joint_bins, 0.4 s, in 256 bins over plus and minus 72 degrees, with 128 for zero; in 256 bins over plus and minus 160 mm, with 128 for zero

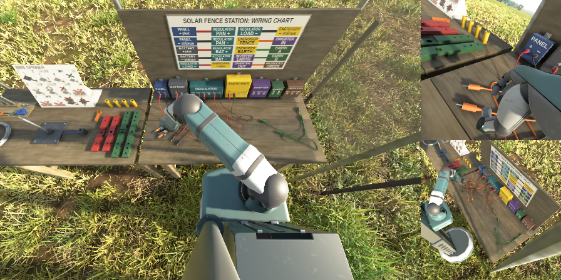R joints -47 68 85 -15 31, 483 505 49, -13 31 -94, 92 39 0, 16, tips 17 25 107, 17 69 108, 6 43 74. Torso joints 786. Base. Head 0 64. Camera 2 173 896, 44 0 -90, 0 -100 0

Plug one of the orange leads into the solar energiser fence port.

124 140 116 128 129 41 128 128 128 128 128 128 128 128 128 128 128 128 128 128 128
